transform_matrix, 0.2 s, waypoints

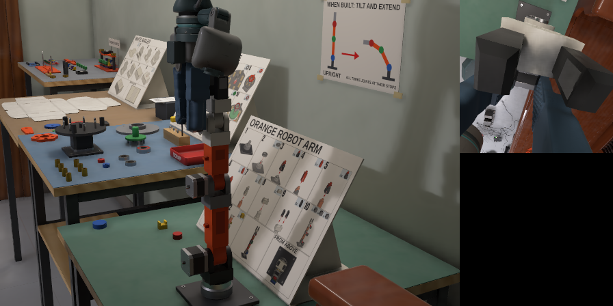R 573 -273 346, -5 -7 -100, 1 -100 7, 27. Base. Camera 192 -1162 567, 43 86 -27, 89 -45 0
matrix: 0.998 0.011 -0.054 0.573 0.007 -0.997 -0.074 -0.273 -0.055 0.073 -0.996 0.346; gripper: 0.027
base: 0.000 0.000 0.000

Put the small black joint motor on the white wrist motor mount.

matrix: 0.999 0.010 -0.053 0.582 0.006 -0.997 -0.074 -0.273 -0.054 0.073 -0.996 0.346; gripper: 0.000
base: -0.001 0.000 0.000
